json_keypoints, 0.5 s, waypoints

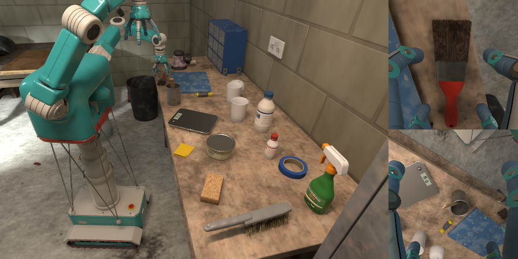R 353 39 1296, 0 0 -100, 0 100 0, 126, tips 0 -73 123, 72 0 123, 0 72 123, -72 0 123. L 356 468 964, 0 0 -100, -73 -68 0, 88, tips 0 51 123, 50 0 123, 0 -50 123, -50 0 123. Camera 591 -1009 1559, -1 82 -58, 100 2 1
{"right": {"points": [353.1, 38.5, 1415.6, 352.9, -34.4, 1295.6, 353.1, 111.7, 1295.7], "thumb": [0.0, -72.5, 123.2], "index": [72.4, 0.0, 123.3], "middle": [0.0, 72.4, 123.3], "ring": [-72.4, 0.0, 123.3]}, "left": {"points": [356.0, 468.2, 1084.0, 316.1, 431.3, 964.3, 395.1, 504.3, 963.8], "thumb": [0.0, 50.7, 123.0], "index": [50.4, 0.0, 123.3], "middle": [0.0, -50.3, 123.3], "ring": [-50.3, 0.0, 123.3]}}

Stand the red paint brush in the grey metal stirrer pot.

{"right": {"points": [352.9, 38.5, 1415.6, 352.8, -34.4, 1295.6, 353.0, 111.7, 1295.7]}, "left": {"points": [356.6, 468.5, 1080.7, 315.9, 432.1, 961.0, 396.0, 504.5, 960.5], "thumb": [0.0, 50.4, 122.8], "index": [50.4, 0.0, 122.9], "middle": [0.0, -50.4, 122.9], "ring": [-50.4, 0.0, 122.9]}}
